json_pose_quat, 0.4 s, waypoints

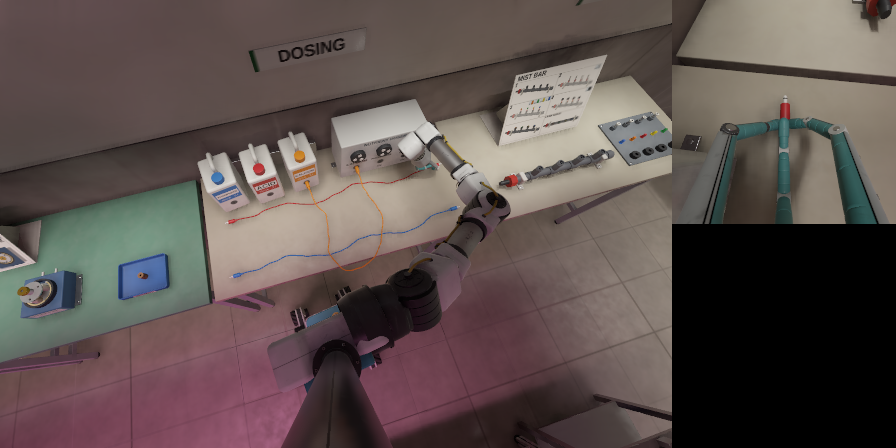R 498 -695 9, 0 -58 -81, -86 42 -29, 8, tips 0 -7 200, 8 6 200, 12 -7 185. Base. Camera 33 -34 1078, 33 -14 -93, -39 -92 0
{"arm": {"position": [0.498, -0.695, 0.009], "rotation": [0.154, 0.471, -0.827, 0.265], "gripper": 0.008, "thumb": [0.000, -0.007, 0.200], "index": [0.008, 0.006, 0.200], "middle": [0.012, -0.007, 0.185]}, "base": [0.000, 0.000, 0.000]}

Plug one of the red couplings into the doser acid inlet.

{"arm": {"position": [0.498, -0.695, 0.032], "rotation": [0.139, 0.509, -0.805, 0.271], "gripper": 0.004, "thumb": [0.000, 0.004, 0.196], "index": [-0.001, -0.008, 0.195], "middle": [0.011, -0.006, 0.186]}}
